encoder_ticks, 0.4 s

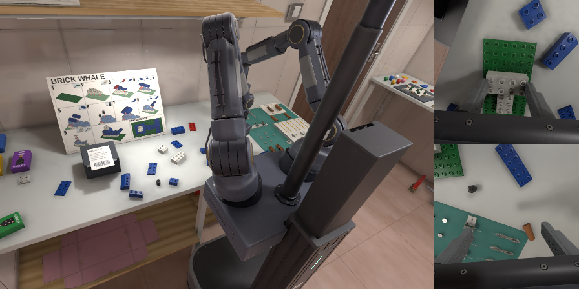R joints -21 48 -19 83 -7 54 77, 541 -140 922, 0 0 -100, 90 43 0, 103. L joints -31 47 7 119 -41 34 10, 324 -6 867, 0 0 -100, 90 43 0, 57. Torso joints 538. Base. Camera -346 538 1551, 64 -44 -63, -47 -87 13
1804,2597,1828,2993,1967,2657,2919,103,1691,2582,2123,3397,1587,2431,2156,57,538,0,0,2048

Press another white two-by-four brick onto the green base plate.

1804,2597,1828,2993,1967,2657,2919,103,1692,2585,2119,3397,1586,2428,2159,44,538,0,0,2048
